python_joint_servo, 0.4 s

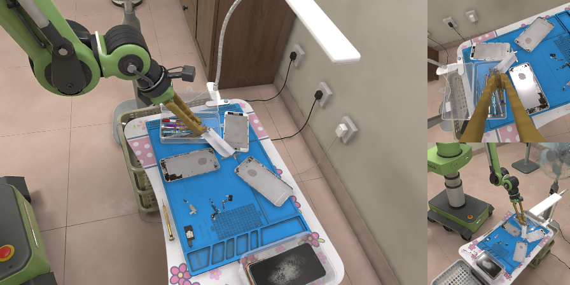R joints 13 56 163 -5 58 10, 799 -198 66, 48 -19 -85, -37 -93 0, 6. Torso joints 160. Camera 538 -599 620, 39 47 -79, 84 -54 9
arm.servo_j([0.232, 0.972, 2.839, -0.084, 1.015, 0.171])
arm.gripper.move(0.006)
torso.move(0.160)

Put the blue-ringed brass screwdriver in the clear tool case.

arm.servo_j([0.135, 0.991, 2.845, -0.197, 1.047, 0.396])
